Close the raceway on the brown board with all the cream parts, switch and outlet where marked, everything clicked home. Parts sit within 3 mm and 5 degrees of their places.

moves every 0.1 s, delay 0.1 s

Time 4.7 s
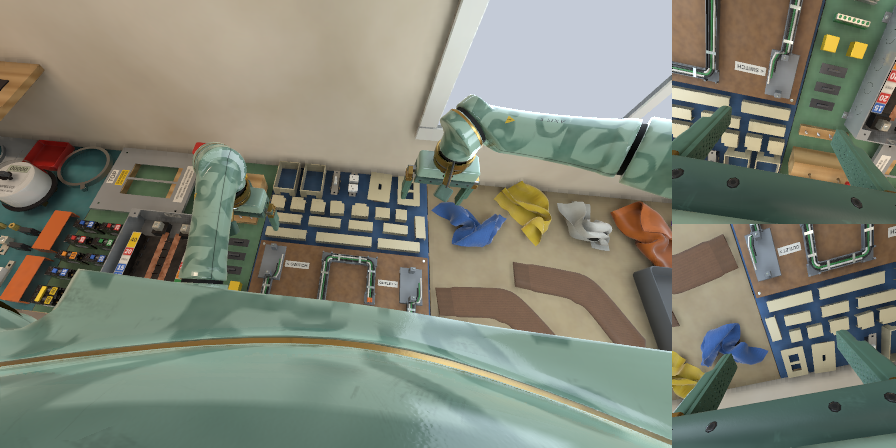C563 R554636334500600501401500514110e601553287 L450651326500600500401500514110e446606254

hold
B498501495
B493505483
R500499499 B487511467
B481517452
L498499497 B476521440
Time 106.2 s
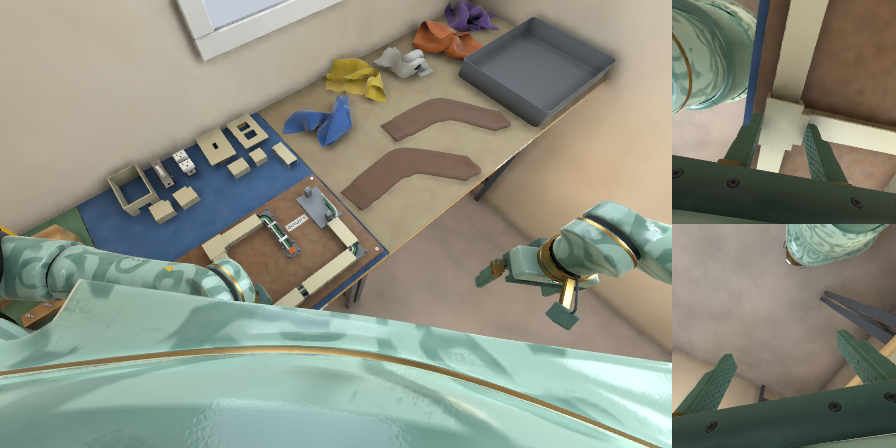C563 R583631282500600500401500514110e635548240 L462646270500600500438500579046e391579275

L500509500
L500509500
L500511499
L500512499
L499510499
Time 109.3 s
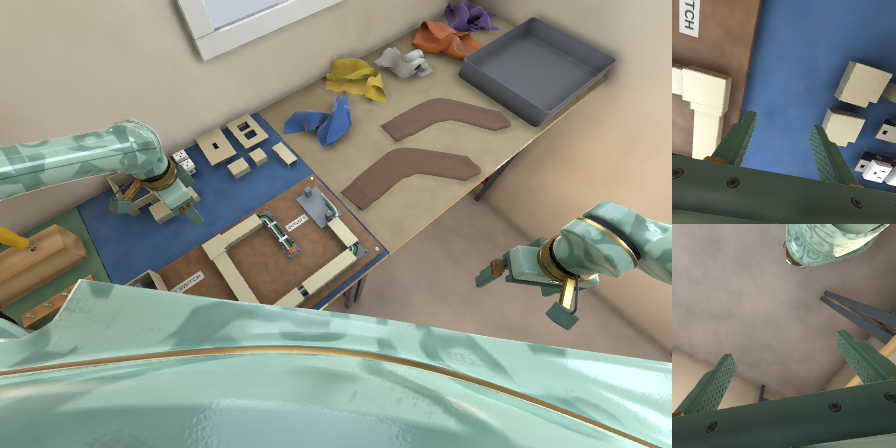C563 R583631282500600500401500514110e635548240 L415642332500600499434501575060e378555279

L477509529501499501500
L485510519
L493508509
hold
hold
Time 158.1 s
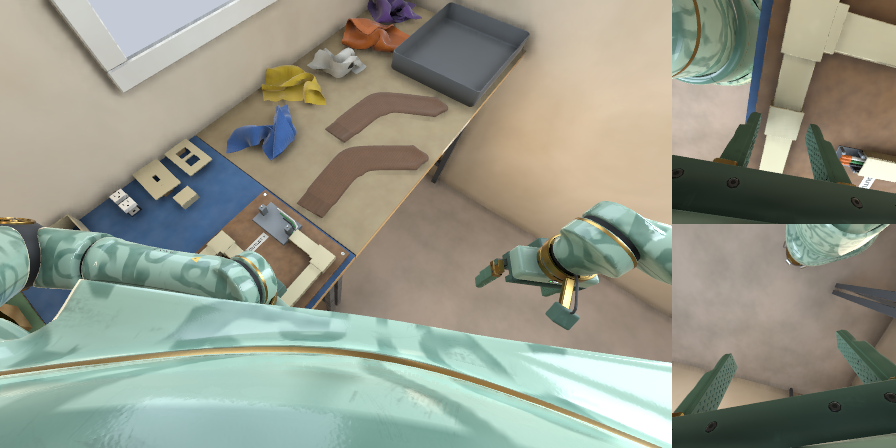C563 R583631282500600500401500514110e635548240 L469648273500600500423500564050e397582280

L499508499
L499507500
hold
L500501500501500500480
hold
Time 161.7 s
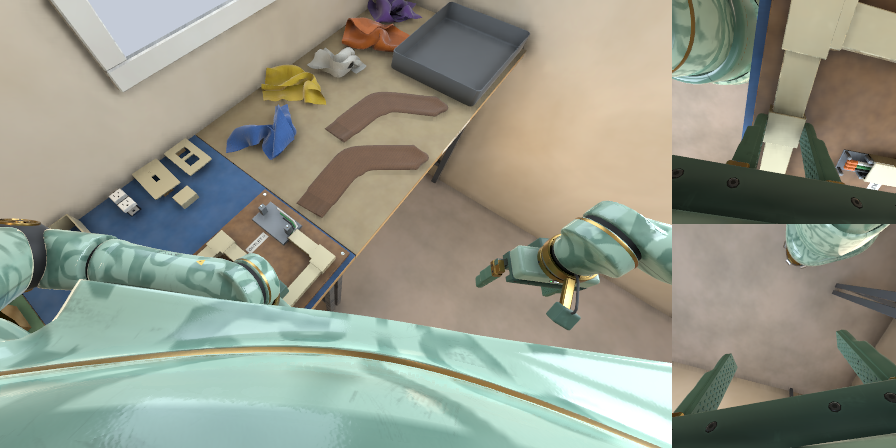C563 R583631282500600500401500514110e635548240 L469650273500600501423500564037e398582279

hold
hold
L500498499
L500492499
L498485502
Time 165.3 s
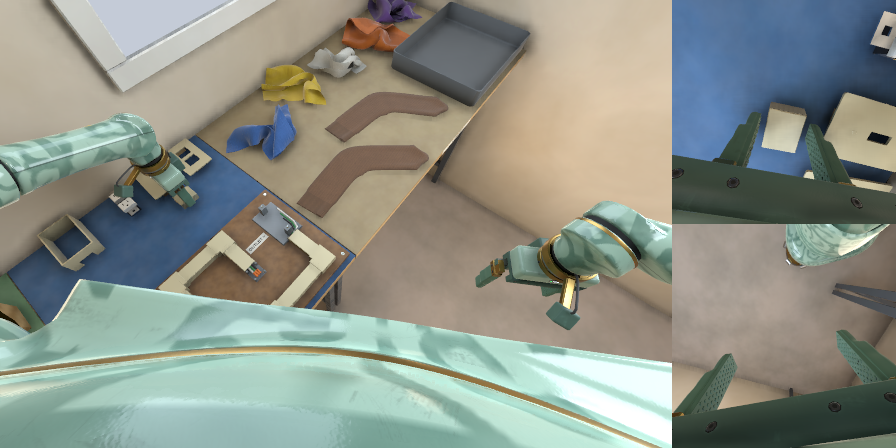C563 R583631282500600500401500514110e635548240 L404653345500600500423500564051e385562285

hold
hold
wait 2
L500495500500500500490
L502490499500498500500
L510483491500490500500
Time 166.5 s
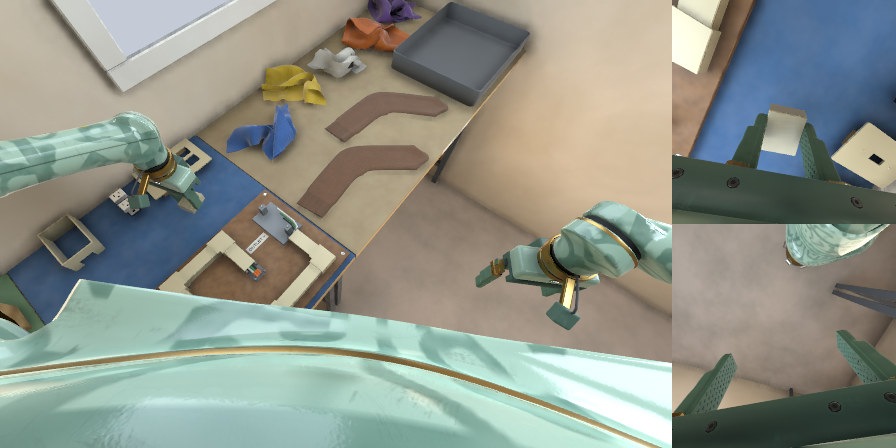C563 R583631282500600500401500514110e635548240 L416643334499600501405499531037e379556281

L543492458499461500500
L543498458499461500500
L543500458500461499500
L541501459500462499500
L537503464500466499500
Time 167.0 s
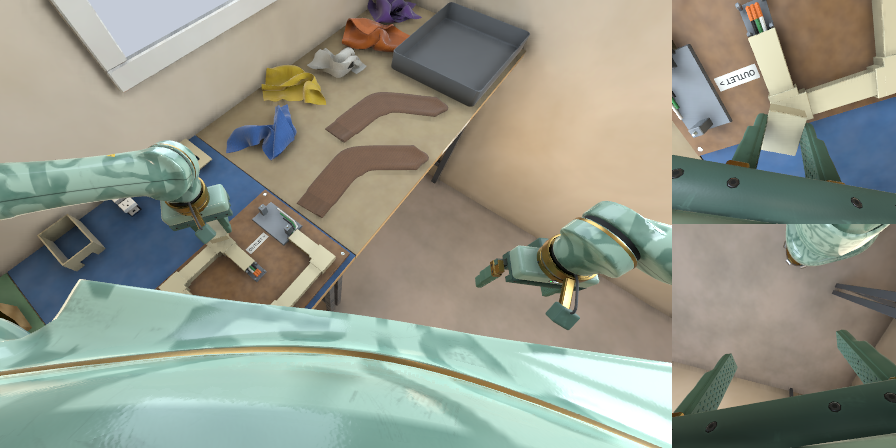C563 R583631282500600500401500514110e635548240 L438640313500600500407500462037e379558280

L532506470500471500500
L523509477499478500500
L515511485499485500500
L507508492500492499500
hold
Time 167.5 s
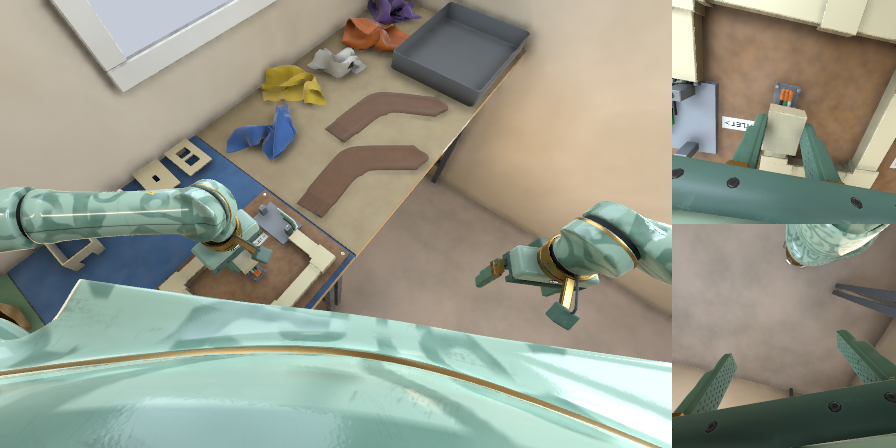C563 R583631282500600500401500514110e635548240 L453643298500600500434499425037e386567281

hold
hold
L505502497
L510505494500500501500
L508508495
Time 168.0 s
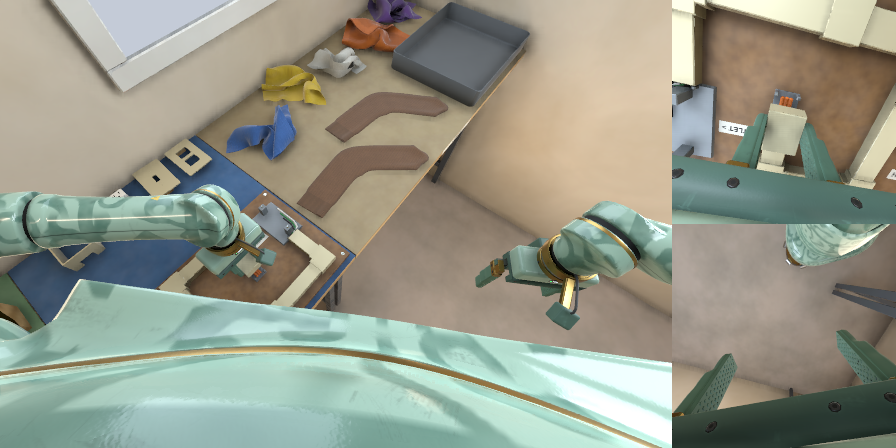C563 R583631282500600500401500514110e635548240 L454644297501600500436500423037e386569281

L503508498
L500509499
L500510499
L500511500
L500510500
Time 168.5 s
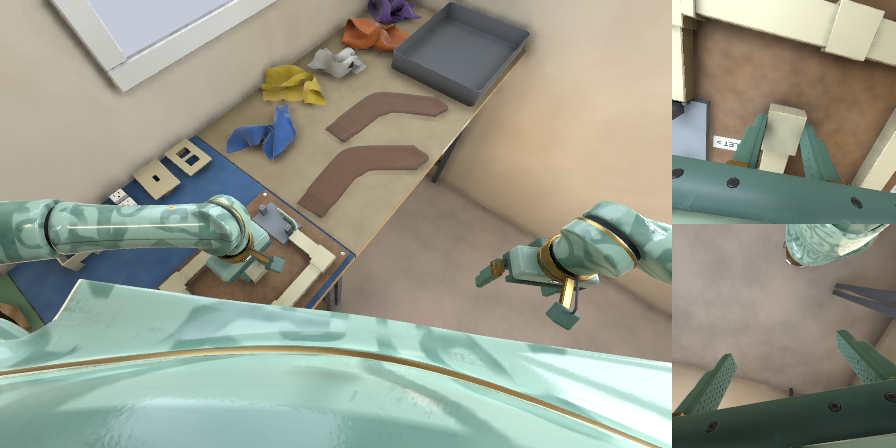C563 R583631282500600500401500514110e635548240 L456649296500600500436500423037e389572281

L500509500
L500510500
L500511500
L500510500
L500505500
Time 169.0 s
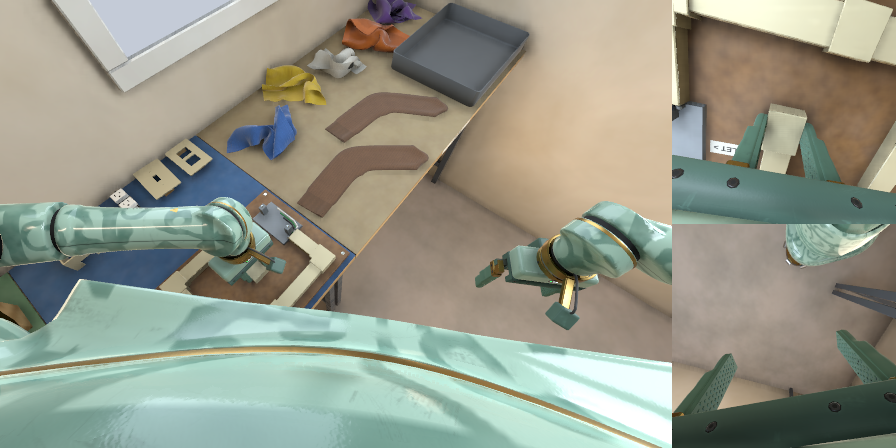C563 R583631283500600500401500514110e635548241 L456651297500600500436500423037e389573281

L500499500
L500498500
hold
hold
hold
L500498500500500500511
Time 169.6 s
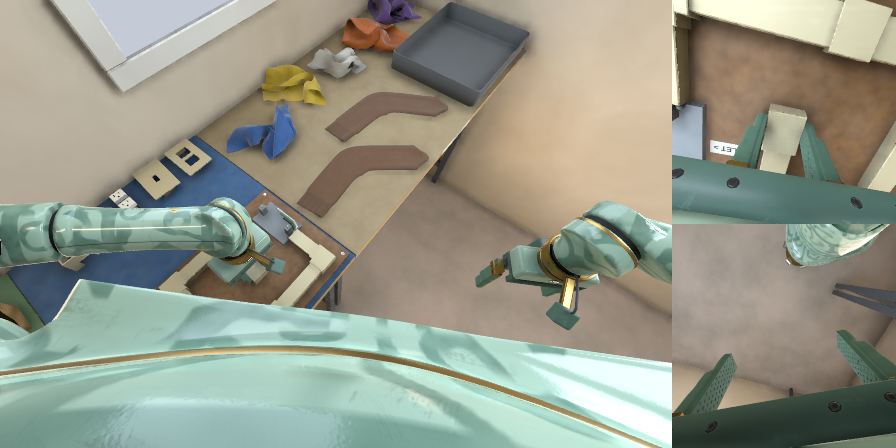C563 R583631282500600500401500514110e635548240 L456651296500600500436500423037e389573281

hold
hold
L500498500
L499492500e498494504
L497485502
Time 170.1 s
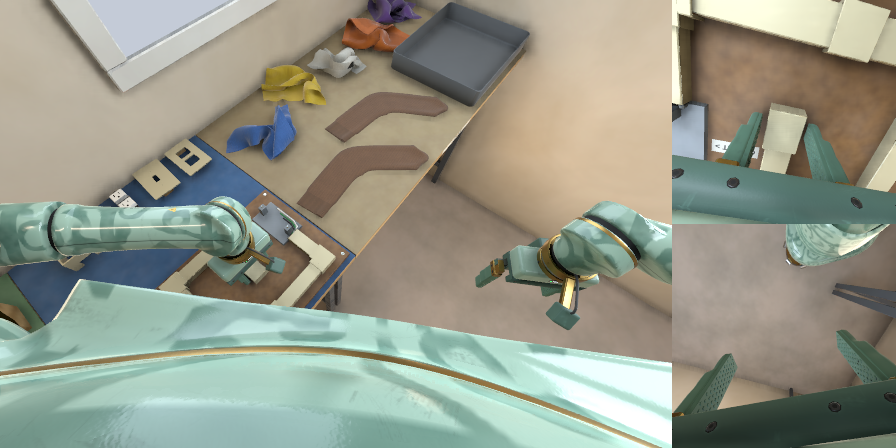C563 R583631282500600500401500514110e635548240 L456650296500600499436500423048e389572281

L487482511
L475484522500500500538
L462489532500501500500
L454495539
L451498542500501500500
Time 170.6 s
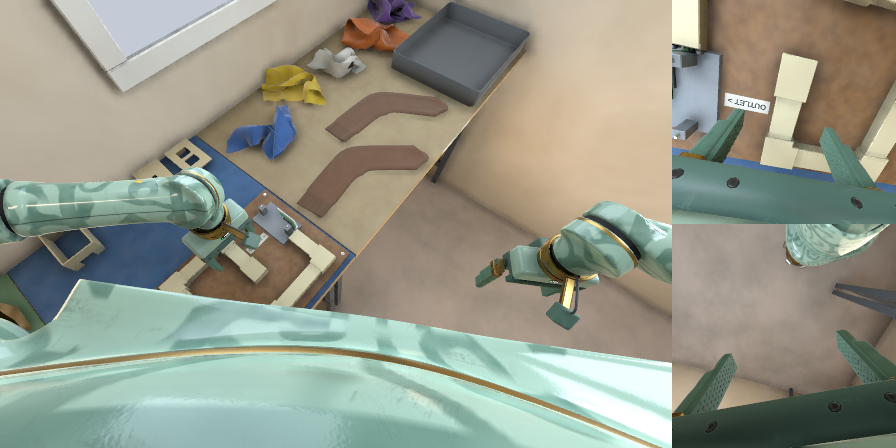C563 R583631282500600500401500514110e635548240 L444643307500600500435500424086e383563281

L450499544500502500500
L450500543
L450500543
L450500543501501501500
L450501542501502501500
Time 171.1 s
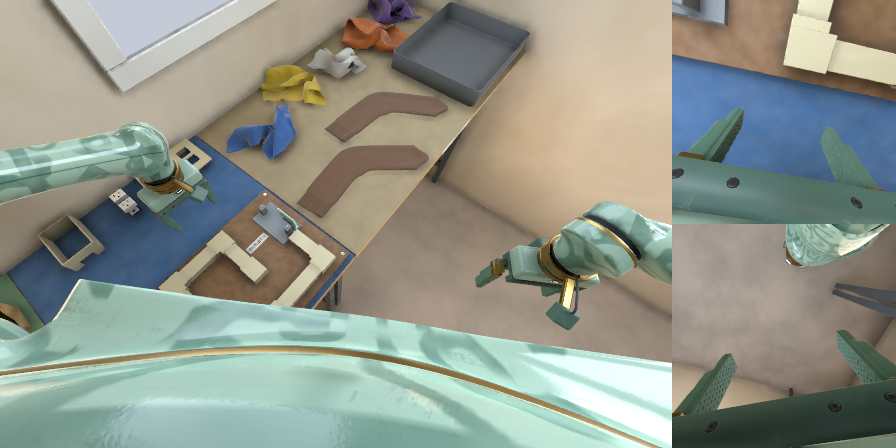C563 R583631282500600500401500514110e635548240 L418642330500600499434500425086e377556278

L451501542
L452502542500502500500
L456504537
L463506532
L473509523501501501500
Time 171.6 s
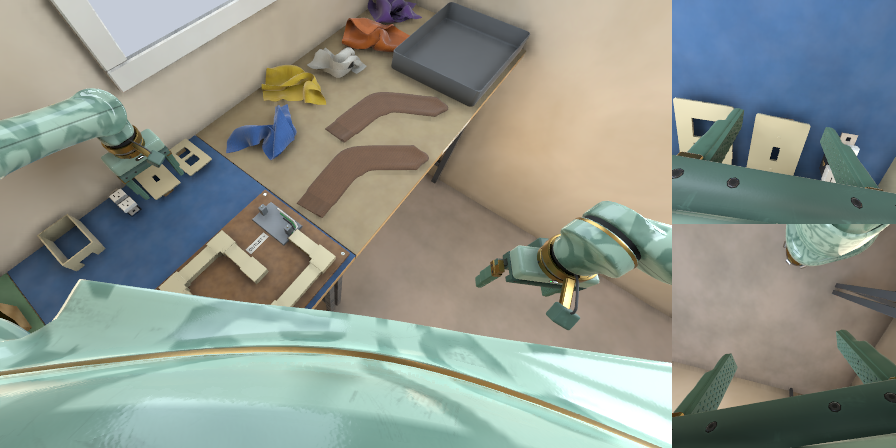C563 R583631282500600500401500514110e635548240 L393644351501600499432500427086e383558285

L482510516
L491508508
hold
hold
L500500499500500501500
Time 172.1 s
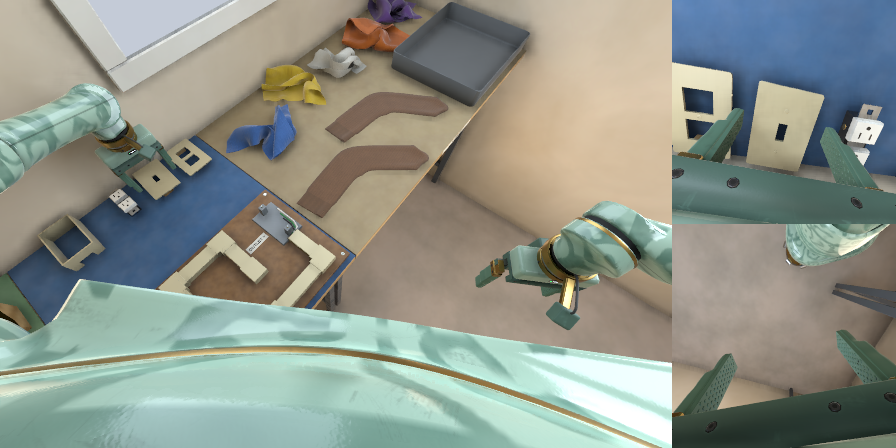C563 R583631282500600500401500514110e635548240 L387647357501600500431500427086e390562291

L500501499
L501505499
L501510498
L500511499
L500510499
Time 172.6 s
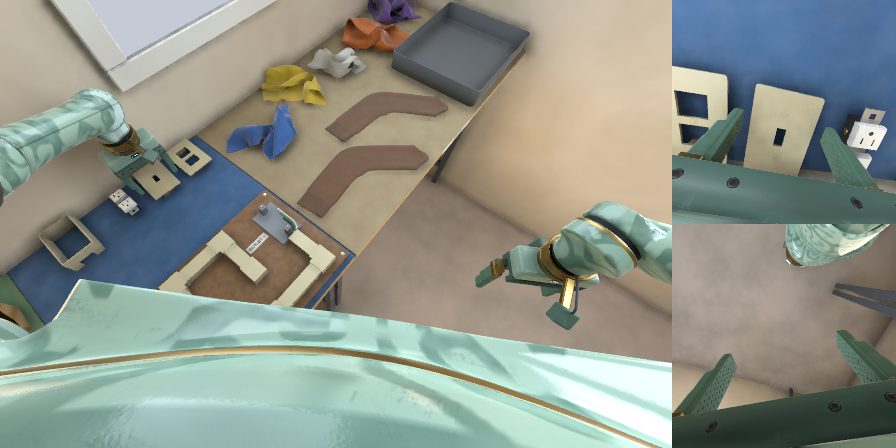C563 R583631282500600500401500514110e635548240 L387650356500600500432500427086e391563291

L500507500
L500504500
hold
L500500499500500500480
hold
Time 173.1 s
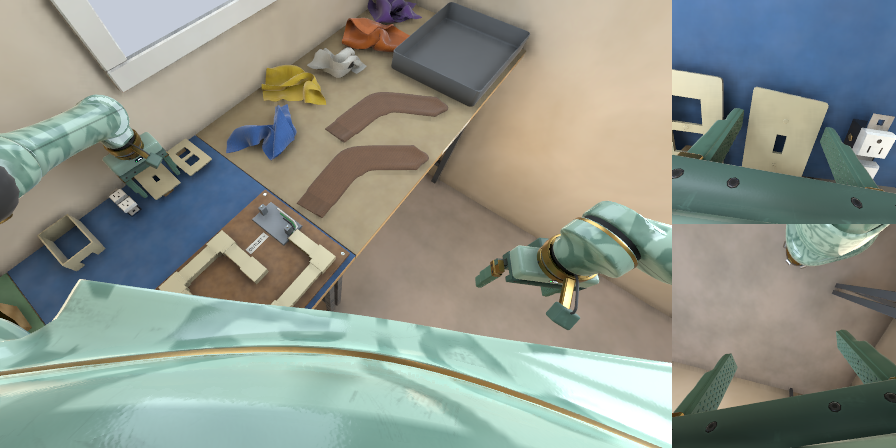C563 R583631282500600500401500514110e635548240 L387653356500600500432500427086e393565292

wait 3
L500500500500500500490
hold
hold
L500495500
L500490498
L501480488
L503472473
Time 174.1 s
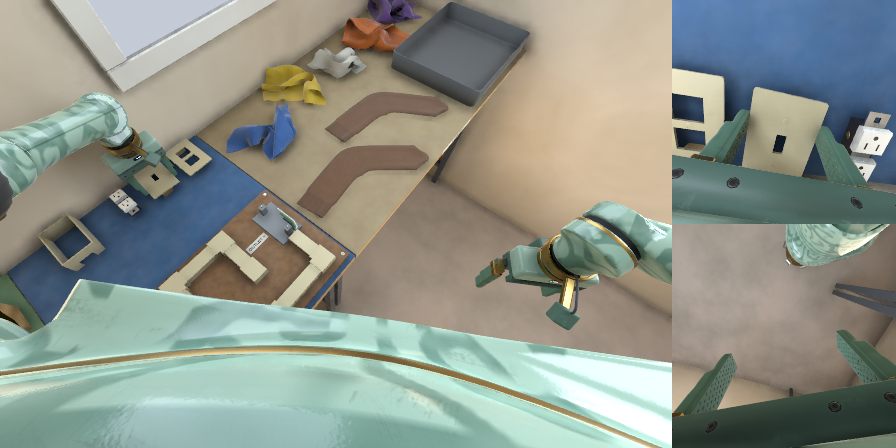C563 R583631282500600500401500514110e635548240 L387651356500600500432500427073e392564291

L505473455e456469462
L507480442499499500500
L508488434
L508491433499499499500
L508492433
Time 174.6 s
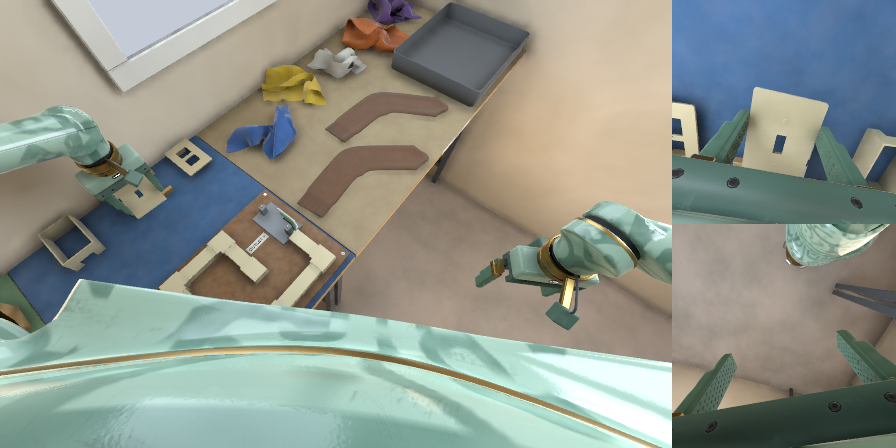C563 R583631282500600500401500514110e635548240 L390640333498600501432499427073e372549272

L508492433499499499500
L508492433499498499500
L507492433
L507492433
L508492433500499500500
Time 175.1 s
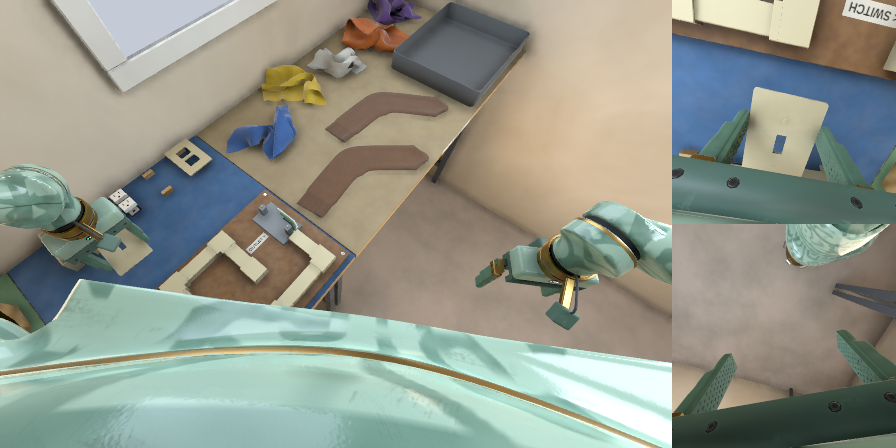C563 R583631282500600500401500514110e635548240 L393636298499600500434500425073e364532254

L508492433
L508493434499498499500e501475479
L507498441
L505503450
L504508463
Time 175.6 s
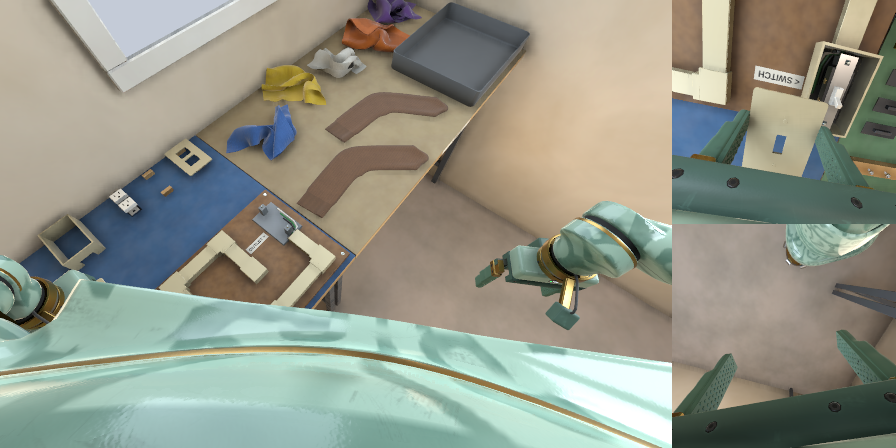C563 R583631282500600500401500514110e635548240 L397633265500600500436500423073e363517244

L504510476
L502508488
hold
hold
hold
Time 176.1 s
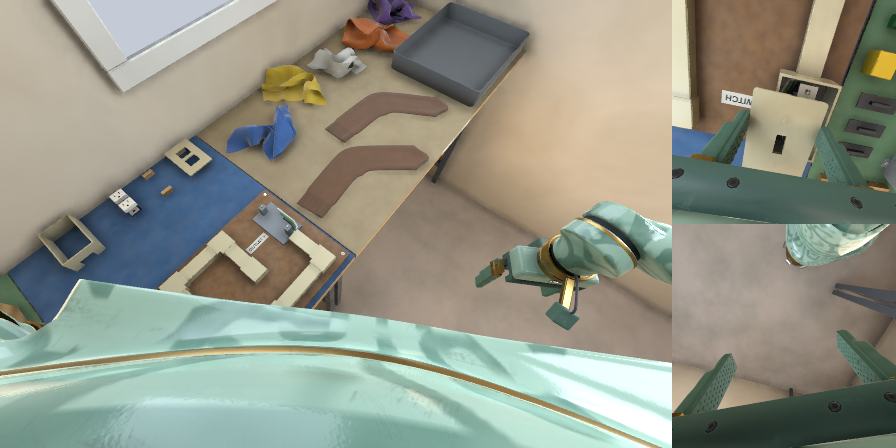C563 R583631282500600500401500514110e635548240 L398637253500600500436500423073e363519243

L499500494500499500500
L499501487
L499502484
L499502486501500501500
L499502491
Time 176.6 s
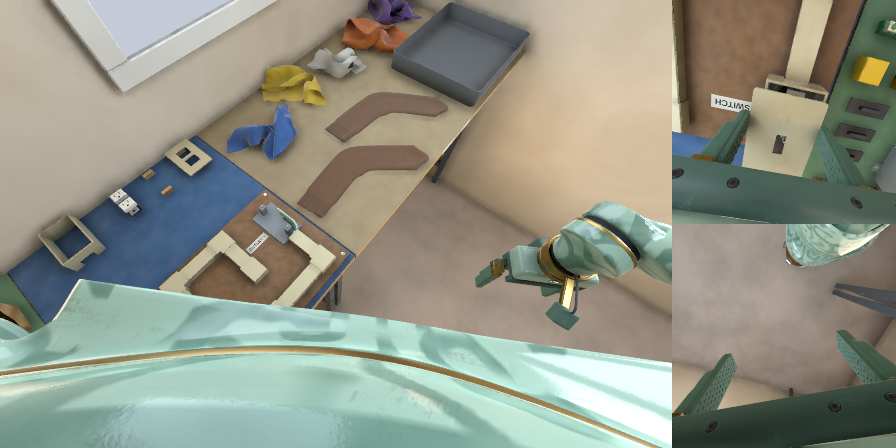C563 R583631282500600500401500514110e635548240 L398637248500600500436500423073e363519242

L500502497
L500504499
L500506500
L500508500
L500509500
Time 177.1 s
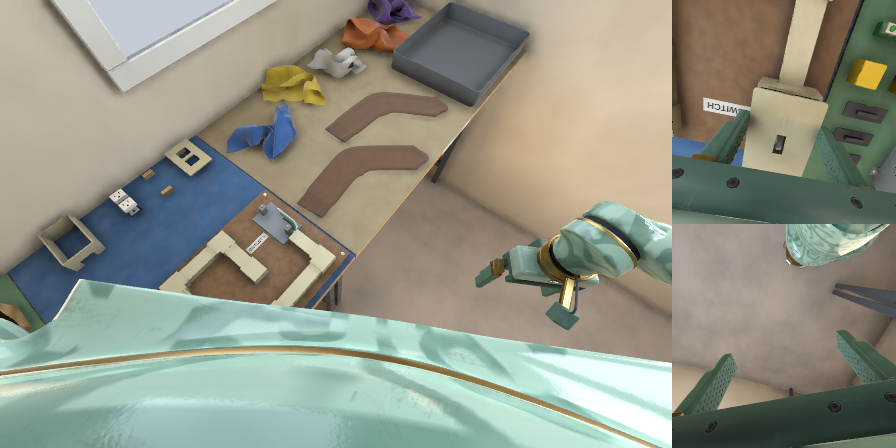C563 R583631282500600500401500514110e635548240 L398640247499600501436500423073e363521243

L500507500
L500504500
L500504500
L500504500
hold
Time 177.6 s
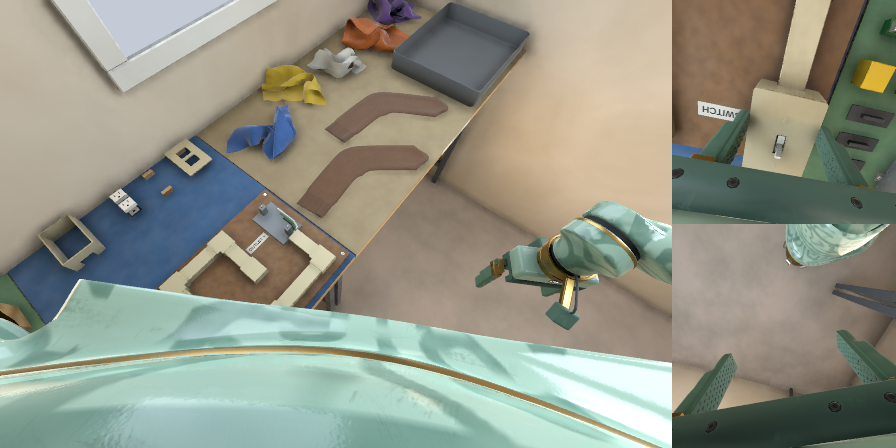C563 R583631282500600500401500514110e635548240 L398643247499600500436500423073e363525245

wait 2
L500503500
L500506500
L500509500
L500512499
L500512500
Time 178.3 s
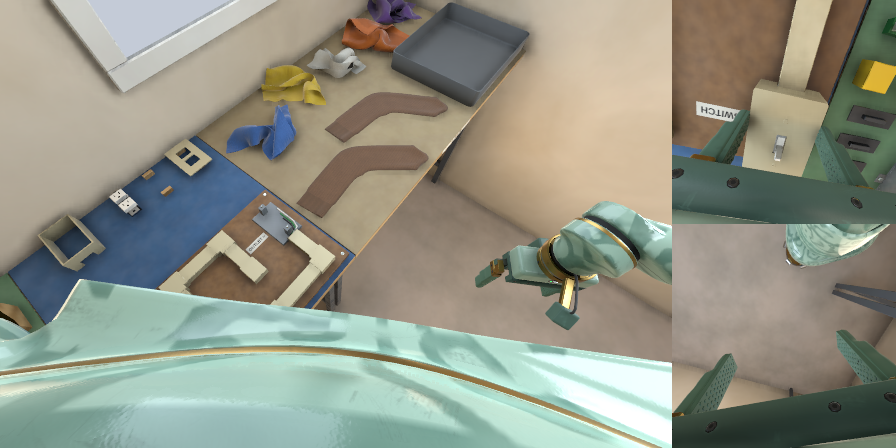C563 R583631282500600500401500514110e634548240 L397644247498600501437500423073e362526245

L500511500
L500505500
L500499500
L500498500
hold
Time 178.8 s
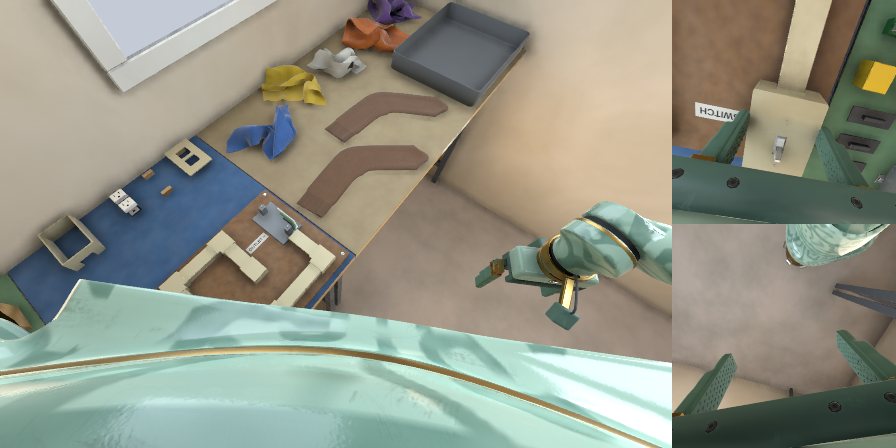C563 R583631282500600500401500514110e635548240 L398644246498600500436499423073e363526245

hold
hold
L500498500500500499511
hold
hold
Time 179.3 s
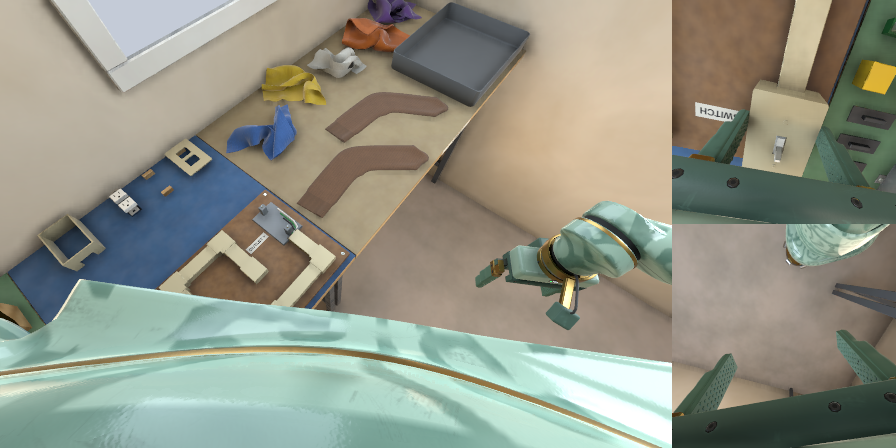C563 R583631282500600500401500514110e635548240 L398644247499600500436500423084e363526245

L500499500
L500494500
L499489502
L491486512
L481486524
